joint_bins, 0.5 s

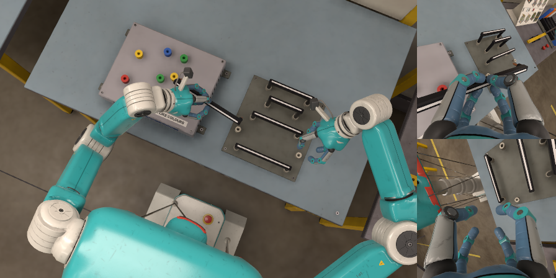R joints 82 55 -61 80 121 -104 118, 457 -218 240, -39 30 -87, 26 -87 -42, 45, tips 0 -29 123, 29 0 123, 0 29 123, -28 0 123. L joints 40 17 -11 120 -131 98 -15, 476 85 204, 42 -62 -66, 20 -65 73, 15, tips 0 10 122, 12 0 123, 0 -19 122, -18 0 124. Torso joints 422. Base. Camera 204 -30 1364, 15 6 -99, 38 -93 1

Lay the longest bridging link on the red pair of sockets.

127 128 128 129 128 128 129 90 128 128 128 128 128 128 128 128 128 128 128 128 143 188 121 90 192 128 172 1 128 128 128 128 128 128 128 128 128 128 128 128 128 128 128 128
